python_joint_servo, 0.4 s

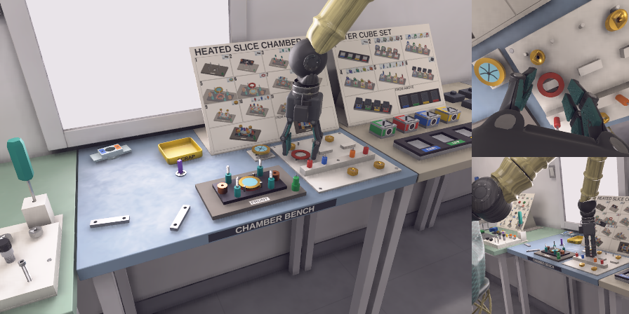R joints 149 45 -9 122 -71 -33 -68, 544 -481 30, 0 0 -100, -99 -16 0, 60. Torso joints 602. Base. Camera 298 285 440, 44 -76 -48, -87 -49 -2
arm.servo_j([2.594, 0.786, -0.153, 2.133, -1.232, -0.582, -1.180])
arm.gripper.move(0.060)
torso.move(0.602)
base.move(0.000, 0.000, 0.000)

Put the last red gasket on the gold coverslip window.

arm.servo_j([2.582, 0.785, -0.152, 2.131, -1.238, -0.572, -1.174])
arm.gripper.move(0.020)
